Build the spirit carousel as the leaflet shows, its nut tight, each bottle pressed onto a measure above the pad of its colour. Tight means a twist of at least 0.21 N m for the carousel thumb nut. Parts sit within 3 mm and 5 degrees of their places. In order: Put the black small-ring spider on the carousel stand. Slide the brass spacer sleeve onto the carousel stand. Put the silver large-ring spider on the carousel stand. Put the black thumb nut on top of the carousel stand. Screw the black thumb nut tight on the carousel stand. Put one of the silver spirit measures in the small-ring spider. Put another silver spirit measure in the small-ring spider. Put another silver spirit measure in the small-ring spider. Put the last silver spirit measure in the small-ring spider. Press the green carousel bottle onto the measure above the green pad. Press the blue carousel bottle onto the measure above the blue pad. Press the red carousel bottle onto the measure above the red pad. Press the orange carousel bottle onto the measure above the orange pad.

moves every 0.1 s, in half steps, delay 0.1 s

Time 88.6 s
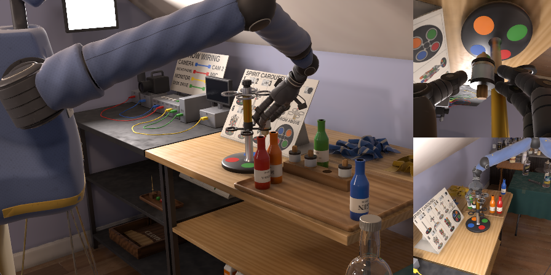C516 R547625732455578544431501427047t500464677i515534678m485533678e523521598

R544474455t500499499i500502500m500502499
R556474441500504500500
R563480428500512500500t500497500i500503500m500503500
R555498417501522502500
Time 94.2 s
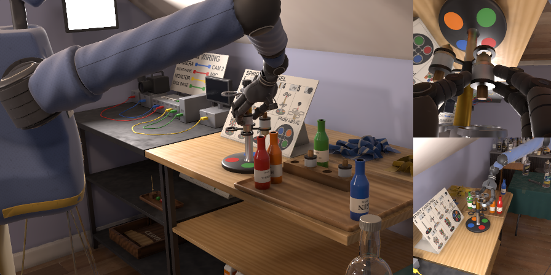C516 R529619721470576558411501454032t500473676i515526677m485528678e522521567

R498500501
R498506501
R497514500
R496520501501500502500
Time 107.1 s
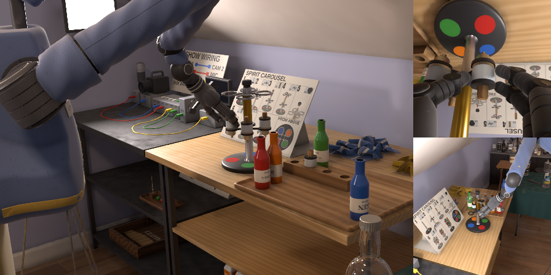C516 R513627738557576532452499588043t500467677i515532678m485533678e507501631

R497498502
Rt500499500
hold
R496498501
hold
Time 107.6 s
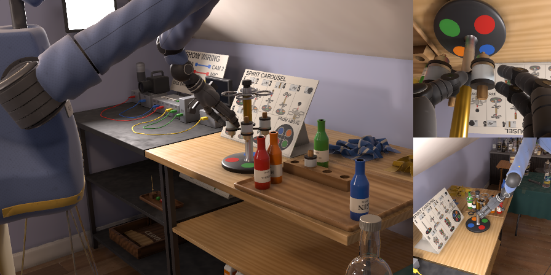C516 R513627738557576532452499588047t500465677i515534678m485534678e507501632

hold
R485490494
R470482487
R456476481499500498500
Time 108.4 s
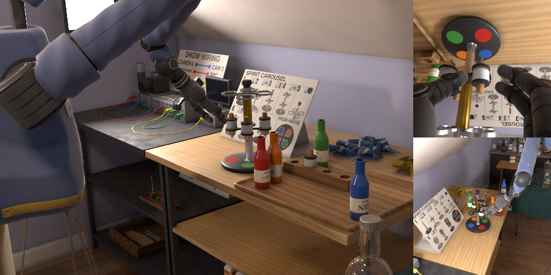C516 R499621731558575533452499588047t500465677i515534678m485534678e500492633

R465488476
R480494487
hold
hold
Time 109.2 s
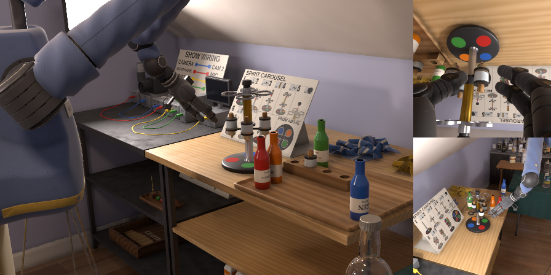C516 R494619728559574532452500588047t500465677i515534678m485534678e498490635

B497523499
B496533499
B495542499
B494550500
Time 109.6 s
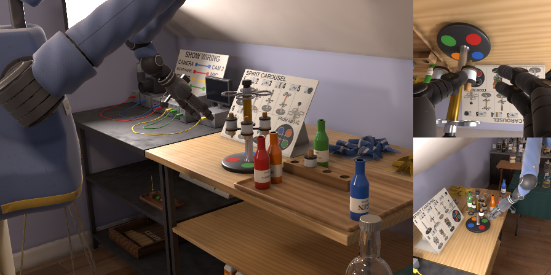C516 R489619740559574532452500588047t500465677i515534678m485534678e493490648

B494556500
B493562499
B492567499
B492570499
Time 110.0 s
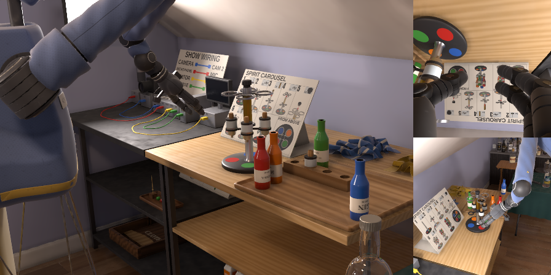C516 R481619763559574532452500588047t500465677i515534678m485534678e484490671

B492572499
B491572499
B491570499
B492567499
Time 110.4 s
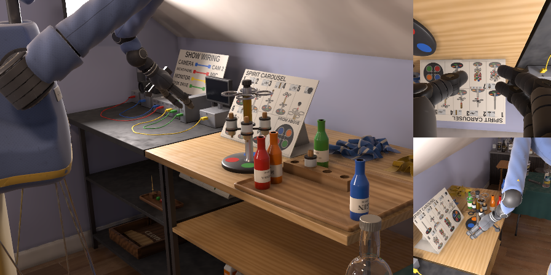C516 R471619791559574531453500588047t500465677i515534678m485534678e474490698

B493563500
B493557500
R499498498 B494550499
B495543499
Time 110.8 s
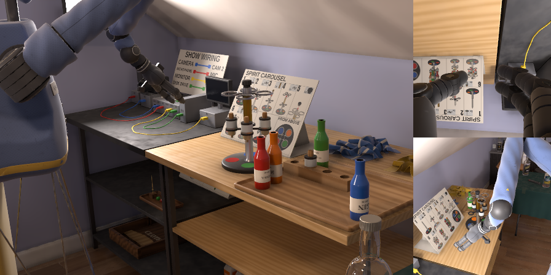C516 R462619814559574531453501588047t500465677i515534678m485534678e465490720

B496534500
B497524500
B499514500
hold
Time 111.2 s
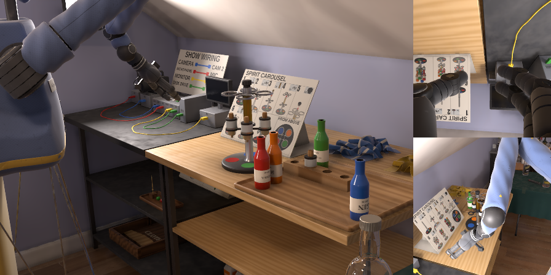C516 R459619824559574531453501588047t500465677i515534678m485534678e462490731

hold
hold
hold
hold
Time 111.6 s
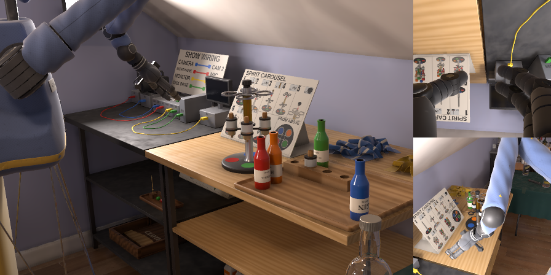C516 R459619824559574531453500588047t500465677i515534678m485534678e462490731

hold
hold
R512488489500498500500
R528476471500494500500
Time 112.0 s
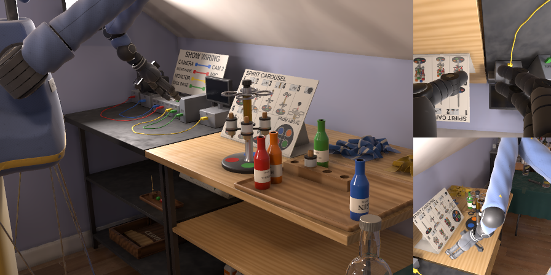C516 R460619823559574532452500588047t500465677i515534678m485534678e462489729

R549462451502490499500e523478390
R563456438502488499500e523478360
R570452433500486497500e530494340
R570456433502486499500e535516329
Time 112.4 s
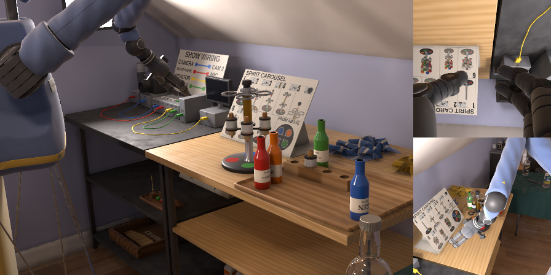C516 R472610811557573537445501584047t500465677i515534678m485534678e467486703

R571456435502486499500e529524328
R569458436502486499500e520530330
R569456436502486499500e512536332
R571458435503486498500e503544333
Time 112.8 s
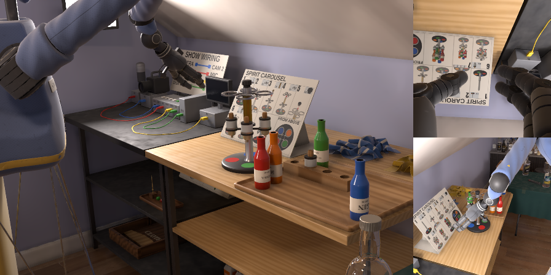C516 R487602797554572543437500578047t500465677i515534678m485534678e471490669

R574458432502484499500e495550336
R578460427502484499500t500499500m500501500e486554341
R583458421502484499500e477558342
R588460417502484499500t500499500i500501500m500501500e472560352
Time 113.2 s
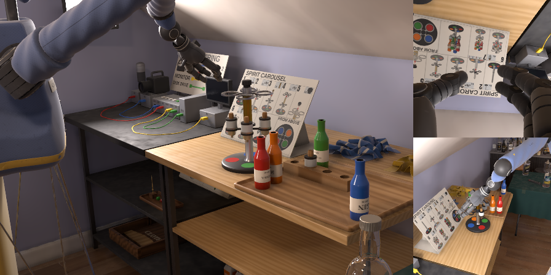C516 R504593782549571550429500570048t500464677i515534678m485534678e468500636

R593462413500484500500t500499500m500501500e467560365
R596464411500484500500t500498500i500502500m500501500e464556382
R596468408498484501500t500499500m500501500e463552398
R596470408498484501500t500499500m500502500e467544415
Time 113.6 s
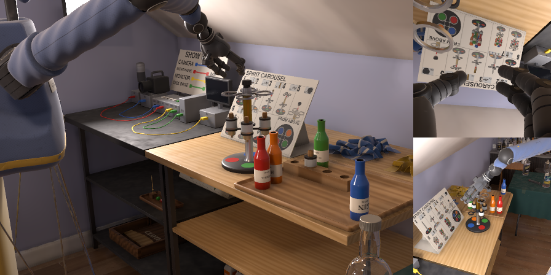C516 R524586763543572555421500561050t500463677i515536678m485535678e460510612

R596476408498484501500t500499500i500501500e471540432
R595482407498484501500i500501500e476532448
R593494403497484502500t500499500i500501500e483534458
R587506400496482501500t500498500i500502500m500501500e488532467
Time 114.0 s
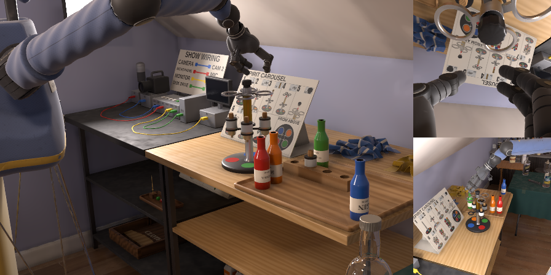C516 R544583743535573559414500551052t500462677i515537678m485537678e455516600

R582524396496480501500e491532472
R575540397497480500500m500502500e495532476
R565556399500480500500e499538478
R554570402500480500500m500501500e502538483
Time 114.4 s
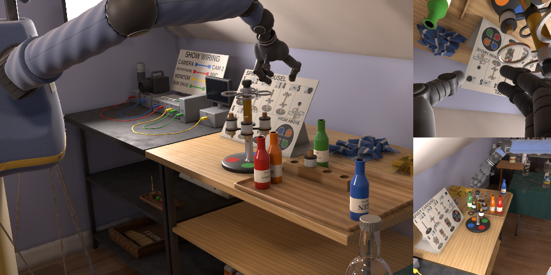C516 R560591721525574562407500537055t500460677i515538678m485538678e454523595

R545582404499480498500
R538588407499480498500
R529596411500480500500
R525600416500480500500
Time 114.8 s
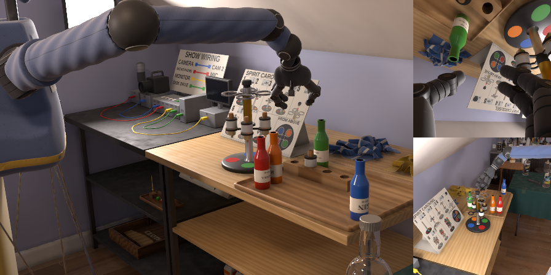C516 R569610701515574565403500523056t500460677i515538678m485538678e455531593

R524604422500480500500e523540510
R523604428499480498500
R520596440499484498500e532554519
R516586458502488499500
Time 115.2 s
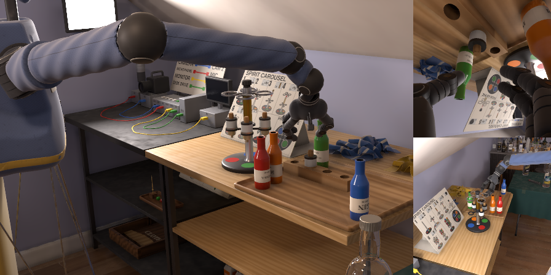C516 R574632686506574567400500508056t500460677i515538678m485538678e460539596

R510568480500492500500
R504548499499494498500
R500520507
hold
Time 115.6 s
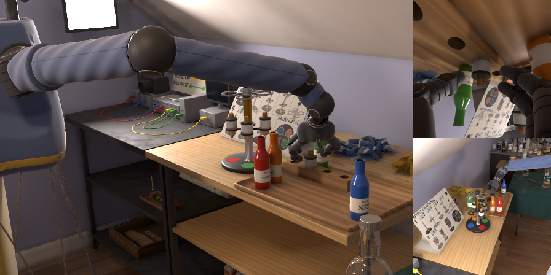C516 R576643684502574567400500503056t500460677i515538678m485538678e464545598

hold
hold
hold
R497498502
R498496504
